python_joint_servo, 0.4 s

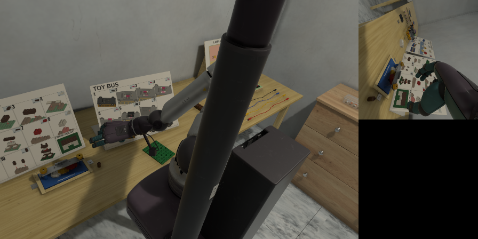R joints 65 61 52 134 107 21 121, 440 76 947, 65 16 -74, 6 96 26, 60, tips 15 10 124, 23 84 125, 6 85 125, -10 40 66, -22 39 59. Torso joints 750. Base. Camera -192 380 1621, 53 -59 -61, -66 -74 14
arm.servo_j([1.141, 1.066, 0.907, 2.343, 1.875, 0.373, 2.120])
arm.gripper.move(0.060)
arm.move_thumb(0.015, 0.010, 0.124)
arm.move_index(0.023, 0.084, 0.125)
arm.move_middle(0.006, 0.085, 0.125)
arm.move_ring(-0.010, 0.040, 0.066)
arm.move_little(-0.022, 0.039, 0.059)
torso.move(0.750)
base.move(0.000, 0.000, 0.000)

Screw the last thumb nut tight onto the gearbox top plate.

arm.servo_j([1.201, 1.105, 0.871, 2.367, 1.727, 0.452, 2.038])
arm.move_index(0.023, 0.085, 0.125)
arm.move_little(-0.022, 0.039, 0.060)
